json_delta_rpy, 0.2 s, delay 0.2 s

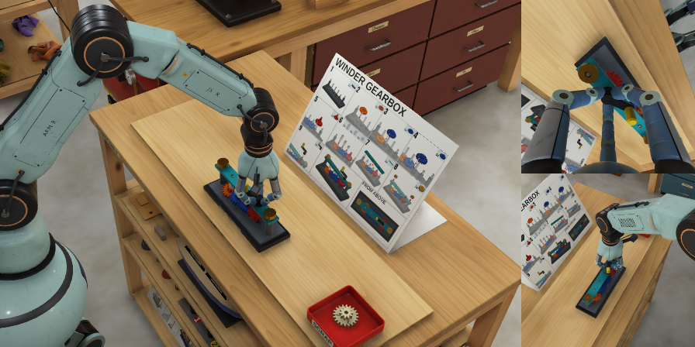R 440 -229 109, 1 -2 -100, -25 97 -3, 12, tips 0 -14 143, 11 7 143, -14 8 144. Base. Camera -289 -1022 1222, 49 53 -69, 75 -66 2

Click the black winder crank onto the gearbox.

{"arm": {"grip": 0.14}}
